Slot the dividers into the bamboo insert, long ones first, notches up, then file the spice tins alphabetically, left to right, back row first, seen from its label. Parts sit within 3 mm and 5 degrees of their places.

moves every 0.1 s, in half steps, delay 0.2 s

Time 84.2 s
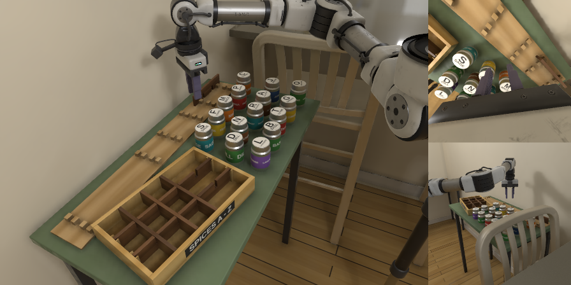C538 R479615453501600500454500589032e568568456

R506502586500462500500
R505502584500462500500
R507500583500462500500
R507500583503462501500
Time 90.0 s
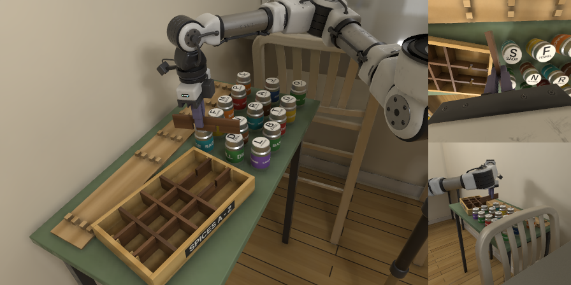C538 R484617415504600499532499595007e565565454

R501502422499536498500
R501514422500532500500
R502528423498524501500
R500540443498514501500
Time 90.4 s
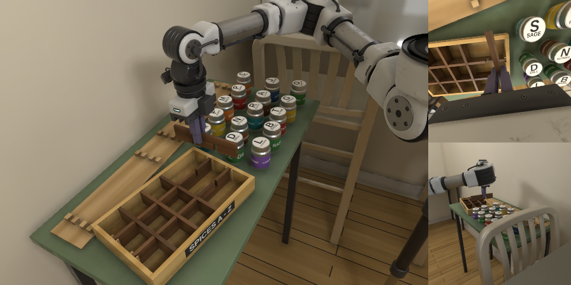C538 R485618399505600498556499583007e558563452

R499544468
R499536487
R500524496
R500512500
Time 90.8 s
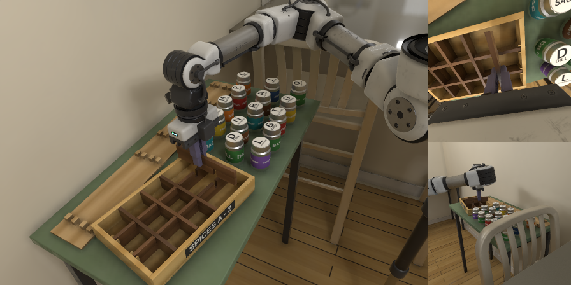C538 R485626389504600497563499577007e552564450

hold
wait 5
R498500501
R496502505
R494506506
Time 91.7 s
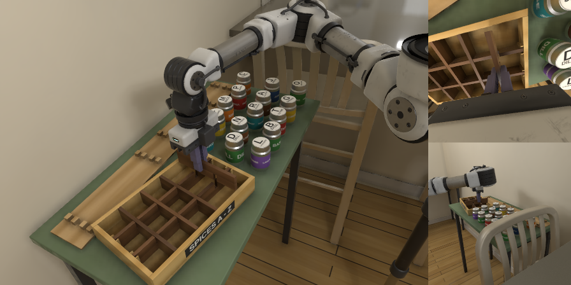C538 R485628388504600497563500577007e551566450

R496508505
R498510501
R498508501
R497506502
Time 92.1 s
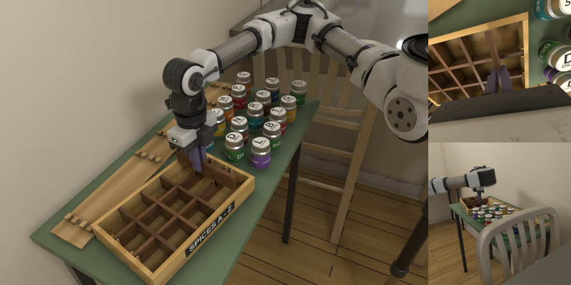C538 R484629389504600497563500577007e551567450

R497504502
R498504501
R500506500502502503500
R500508500503502505500
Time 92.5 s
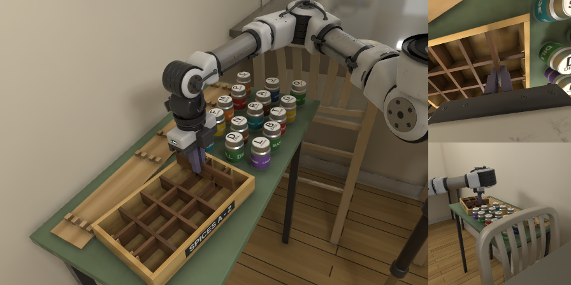C538 R484631390504600497563500577007e551567450

R500510500503500505500
R502510499
R502512499501500502500
R500512500
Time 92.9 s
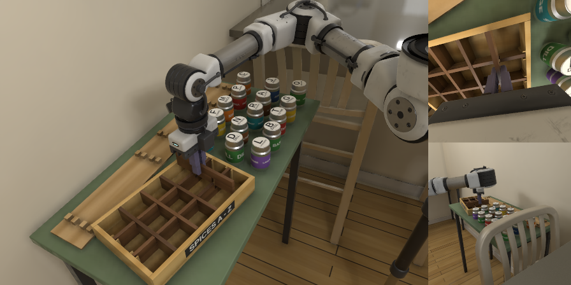C538 R484632389501600499564500577007e551567450

R500510500
R500510500
R500512500
R500512500
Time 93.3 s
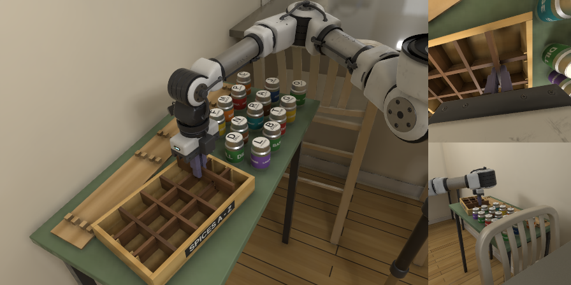C538 R484635390500600499564500577007e551568450

R500512500
R500512500
R500512500
R500512500
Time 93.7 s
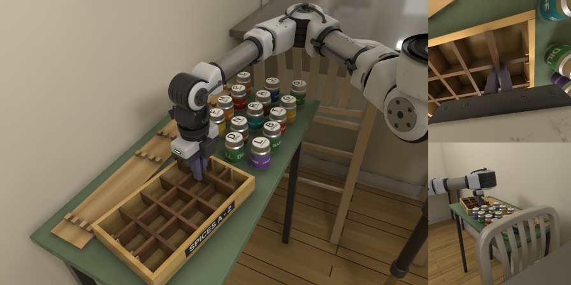C538 R484637389501600499564500577007e551570450

R500512500
R500510500
R500506500
hold
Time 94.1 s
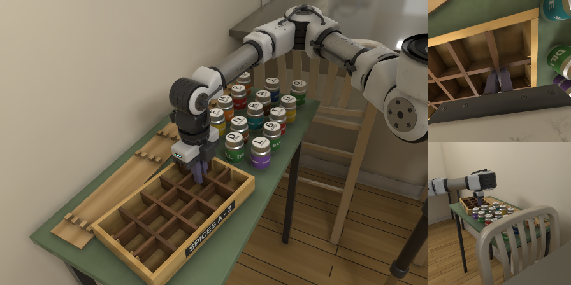C538 R484640390501600499564500577007e551571450

hold
R500502500503500501525
hold
R500502500500500500500
hold
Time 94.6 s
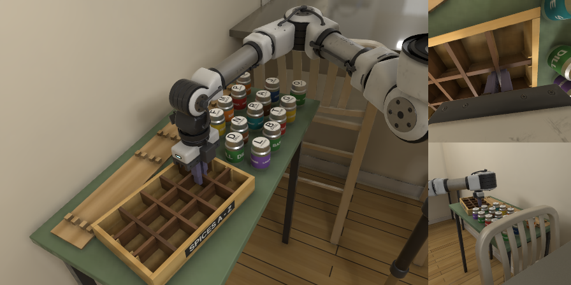C538 R484640390501600500564500577007e550571450

hold
hold
hold
hold
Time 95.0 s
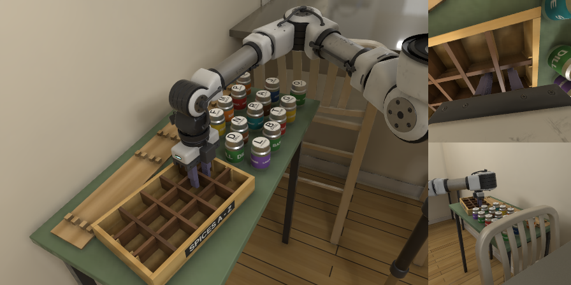C538 R484641389501600499564500577032e550571450

R500488500500500500526
R500470500
R500442500500498500500e504480500
R501422502500494500500
R506418506500486500500
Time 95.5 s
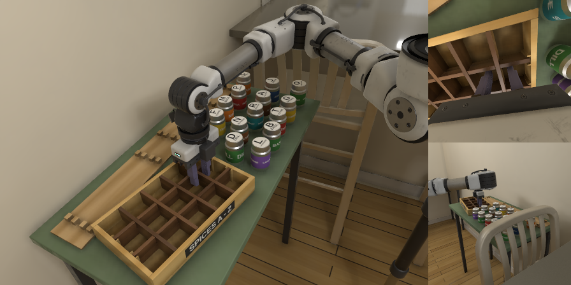C538 R484638389501600499564500577032e551570450

R511426514500478500500
R525444541500472500500
R541464566500466500500
R550482582502464499500
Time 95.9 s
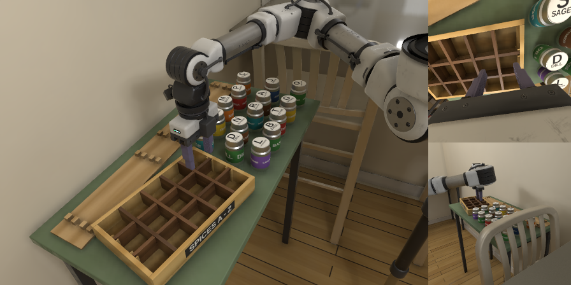C538 R485622391500600500556500583058e554563450

R554494587502464499500
R555500588500462500500
R556502587499462498500e592526516
R555500586501462497500e586524510
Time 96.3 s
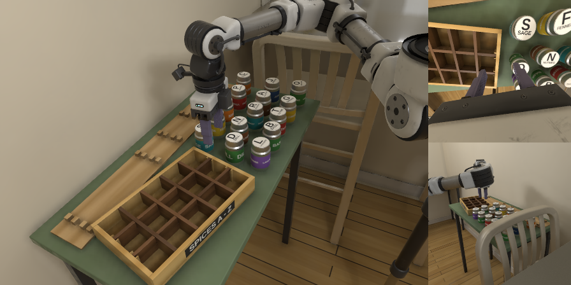C538 R494617406500600500534500594058e570563455

R554500587502464499500e583524505
R555500588502464499500
R555500588500462500500
R554500587500462500500
